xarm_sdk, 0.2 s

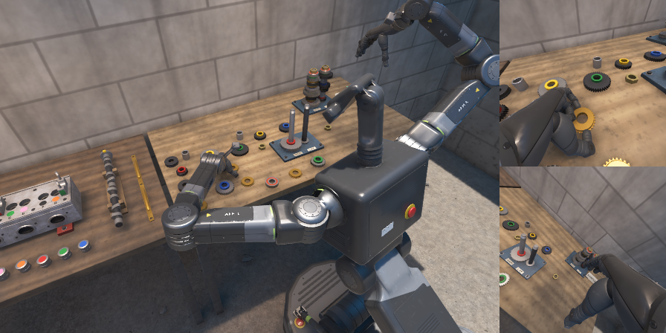R 369 -344 382, 0 0 -100, 100 0 0, 96, tips 15 -12 123, 21 106 124, 4 106 125, -13 107 122, -28 104 102. L 557 166 -2, -8 -49 -87, -99 17 0, 29, tips 17 -17 107, 16 -78 108, 6 -44 71, -10 -40 63, -22 -39 57. Base. Camera -253 606 842, 62 -40 -67, -58 -81 -5
right.set_servo_cartesian([369.2, -343.9, 381.7, -179.9, -0.1, 89.9])
right.set_gripper_position(850)
right.move_thumb(15.0, -12.0, 123.1)
right.move_index(21.1, 105.6, 124.2)
right.move_middle(4.0, 106.3, 125.3)
right.move_ring(-12.5, 106.7, 121.6)
right.move_little(-28.1, 104.3, 102.2)
left.set_servo_cartesian([557.0, 165.9, -2.2, -179.7, -29.9, -99.8])
left.set_gripper_position(258)
left.move_thumb(17.0, -16.8, 107.0)
left.move_index(16.4, -78.0, 107.6)
left.move_middle(6.3, -44.1, 71.3)
left.move_ring(-9.9, -39.9, 63.3)
left.move_little(-21.7, -39.2, 57.1)
base.move(0.0, 0.0, 0.0)

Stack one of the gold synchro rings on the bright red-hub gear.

right.set_servo_cartesian([369.5, -343.9, 381.5, -179.9, -0.1, 89.9])
right.move_thumb(14.9, -12.0, 123.1)
left.set_servo_cartesian([556.7, 166.4, 1.6, -179.8, -29.9, -99.7])
left.set_gripper_position(128)
left.move_thumb(16.6, -21.1, 106.3)
left.move_index(16.9, -72.7, 106.8)
left.move_middle(6.3, -44.1, 68.3)
left.move_ring(-9.9, -40.9, 61.3)
left.move_little(-20.7, -40.2, 55.1)
base.move(0.0, 0.1, 0.0)
